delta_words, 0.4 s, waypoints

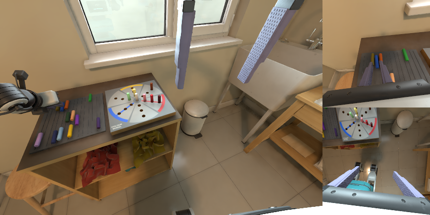R 105 128 210, 0 100 0, 99 0 15, 128. L -500 394 406, -32 72 62, 89 1 46, 24. Base. Camera 452, 0 71 70, 100 0 0

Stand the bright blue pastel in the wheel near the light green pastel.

R right 0 L right 5 down 16 near 8 tipnear 20 tipright 11 B500500500
